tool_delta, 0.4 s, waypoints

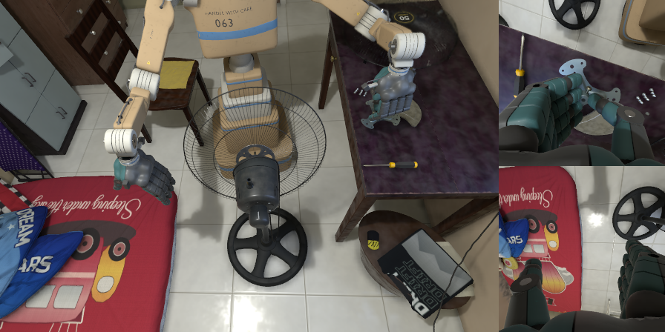R -466 888 460, -16 99 -6, 98 16 -8, 156, tips 0 -96 181, 43 93 184, 14 93 184, -14 93 184, -43 93 184. L 423 842 720, 2 100 -5, -29 6 96, 9, tips 0 25 179, 43 -10 183, 14 -10 183, -14 -10 183, -43 -10 183. Camera 1695, -8 86 51, 100 9 0

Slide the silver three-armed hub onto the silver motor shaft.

R500500500 L600535489485534472491t500476490i500510496m500510496r500512494l500510496
